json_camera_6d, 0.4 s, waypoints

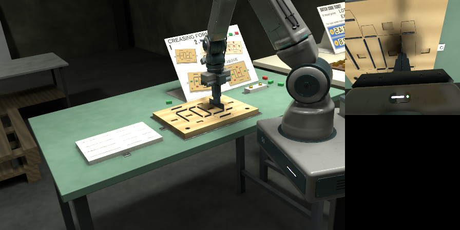R 175 -57 1321, 9 92 39, 87 -27 42, 1. Base. Camera 517, -10 -92 -38
{"arm": {"position": [0.175, -0.057, 1.321], "rotation": [-0.488, -0.296, 0.821, 0.868, -0.266, 0.420], "gripper": 0.001}, "base": [0.000, 0.000, 0.000]}

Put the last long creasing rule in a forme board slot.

{"arm": {"position": [0.176, -0.044, 1.326], "rotation": [-0.489, -0.295, 0.821, 0.867, -0.267, 0.420], "gripper": 0.000}, "base": [0.000, 0.000, 0.000]}
